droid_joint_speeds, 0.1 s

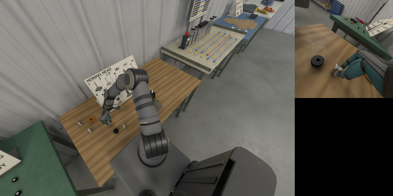R joints 32 55 31 99 13 49 -102, 416 65 36, -24 1 -97, 3 100 0, 1, tips 12 27 105, 14 45 106, 6 36 58. Torso joints 576. Base. Camera -8 105 760, 42 -43 -80, -72 -70 0

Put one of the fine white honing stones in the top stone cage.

[0.05, -0.19, 0.06, 0.05, 0.03, 0.13, 0.06, 1.00, 0.000, 0.000, 0.000, 0.000, 0.000, 0.000, 0.000, 0.000, 0.000, 0.000, 0.000, 0.000, 0.00]
